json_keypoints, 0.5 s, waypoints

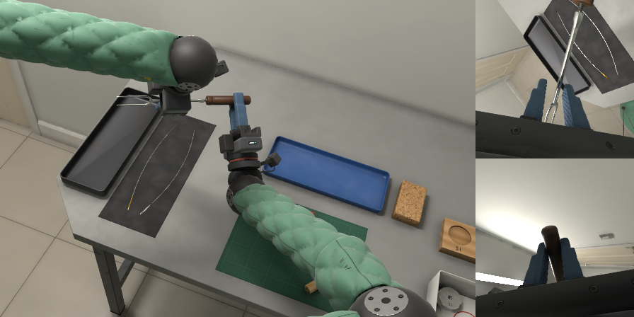R 834 -466 252, 82 29 49, 37 36 -85, 18. L 765 -319 289, 39 37 -84, -82 -28 -50, 24. Camera 55 -527 1018, 63 3 -78, 16 -98 9
{"right": {"points": [735.8, -500.9, 193.5, 827.3, -472.6, 268.2, 841.7, -458.6, 235.5]}, "left": {"points": [718.4, -364.0, 390.7, 746.8, -325.6, 278.5, 782.6, -313.2, 300.3]}}

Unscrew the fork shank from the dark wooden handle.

{"right": {"points": [736.3, -500.8, 193.1, 831.4, -469.3, 260.0, 838.9, -462.0, 242.8]}, "left": {"points": [690.1, -372.1, 368.4, 756.3, -321.9, 281.2, 769.7, -318.5, 295.6]}}
